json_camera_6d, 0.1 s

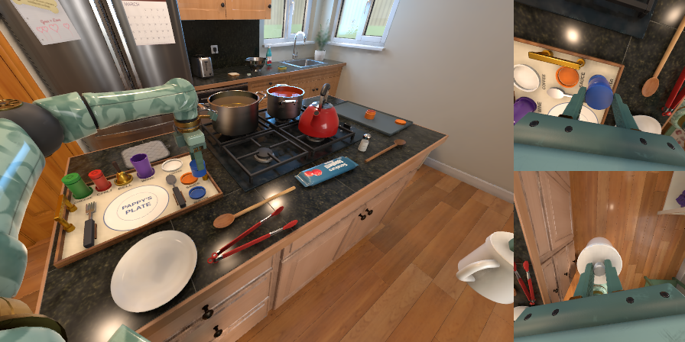R 400 114 272, 0 78 63, 75 41 -52, 20. L -195 -30 623, 0 78 63, 55 52 -65, 47. Base. Head 21 39. Camera 508, 0 -78 -63
{"right": {"position": [0.400, 0.114, 0.272], "rotation": [0.661, -0.474, 0.581, 0.750, 0.413, -0.517], "gripper": 0.020}, "left": {"position": [-0.195, -0.030, 0.623], "rotation": [0.833, -0.346, 0.433, 0.554, 0.523, -0.648], "gripper": 0.047}, "base": [0.000, 0.000, 0.000], "head": [0.375, 0.681]}

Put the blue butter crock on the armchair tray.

{"right": {"position": [0.399, 0.113, 0.272], "rotation": [0.661, -0.473, 0.582, 0.750, 0.413, -0.517], "gripper": 0.000}, "left": {"position": [-0.196, -0.028, 0.622], "rotation": [0.833, -0.346, 0.433, 0.554, 0.523, -0.648], "gripper": 0.037}, "base": [0.000, 0.000, 0.000], "head": [0.374, 0.681]}
